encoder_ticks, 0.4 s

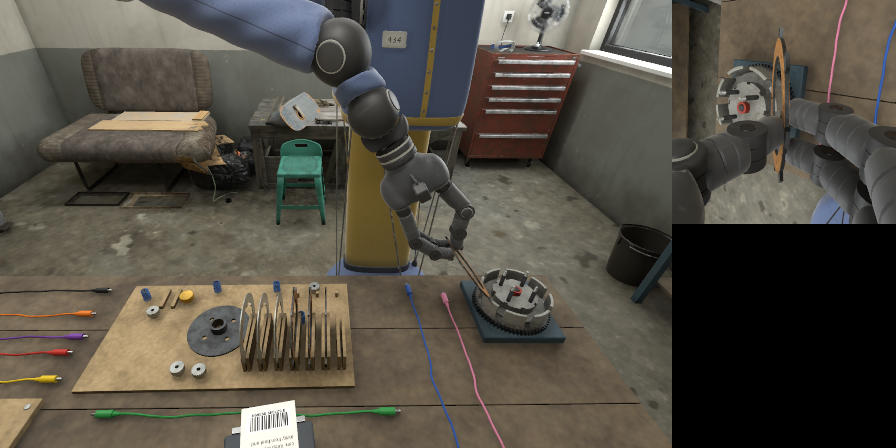R joints 102 40 -111 114 -39 4 -107, 739 3 207, 14 56 -81, 7 -83 -56, 0, tips 0 -10 176, 15 9 177, -15 10 177. Torso joints 732. Base. Camera 1228 -191 579, -82 -1 -57, -2 100 1
3205,2506,786,3348,1606,2092,830,0,0,-10,176,15,9,177,-15,10,177,732,0,0,2048

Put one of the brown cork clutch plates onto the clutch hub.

3043,2513,841,3293,1811,2198,779,0,0,16,161,15,-11,167,-15,-11,167,733,0,0,2048
